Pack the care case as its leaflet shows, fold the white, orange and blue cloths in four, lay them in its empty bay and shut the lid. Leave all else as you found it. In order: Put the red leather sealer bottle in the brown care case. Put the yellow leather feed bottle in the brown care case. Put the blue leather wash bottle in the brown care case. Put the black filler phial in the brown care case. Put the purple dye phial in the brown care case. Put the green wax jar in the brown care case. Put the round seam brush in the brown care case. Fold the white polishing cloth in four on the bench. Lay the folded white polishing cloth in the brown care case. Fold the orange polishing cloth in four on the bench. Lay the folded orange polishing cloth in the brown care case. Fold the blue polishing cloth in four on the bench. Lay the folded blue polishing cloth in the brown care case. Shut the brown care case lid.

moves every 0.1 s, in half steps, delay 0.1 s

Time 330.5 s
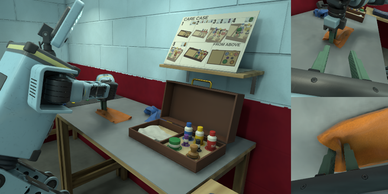C514 R429619600505600495567493426020e449563529 L383589620583524449448500415041e274550612

R504502497498500499500
R504502497496500498497
R504502497497500496500
R502502496495500496497
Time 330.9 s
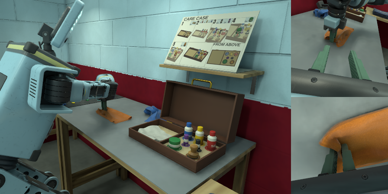C514 R429619600507600493567490426012e449563530 L383589620583524449448500415041e274550612

R503502495495500496500
R504502497495500496497
R504502497
R504504497
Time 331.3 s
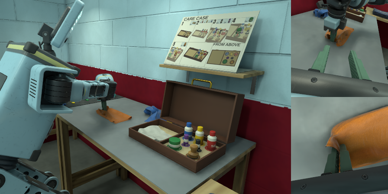C514 R430619599510599490566486426005e447562530 L383589620583524449448500415041e274550612

hold
hold
R501504498498500499492
hold
